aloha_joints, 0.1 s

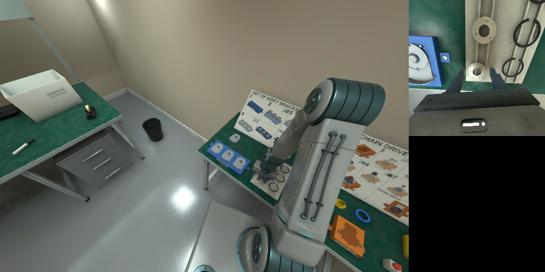R joints -3 37 0 135 1 9 12, 407 20 31, -1 0 -100, -17 -99 0, 60. Torso joints 541. Base. Camera -5 180 768, 60 25 -76, 39 -92 0
[-0.055, 0.638, 0.001, 2.348, 0.014, 0.162, 0.208, 0.55, 0.541, 0.000, 0.000, 0.000]

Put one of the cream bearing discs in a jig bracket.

[-0.053, 0.656, 0.004, 2.345, 0.003, 0.146, 0.196, 0.55, 0.541, 0.000, 0.000, 0.000]
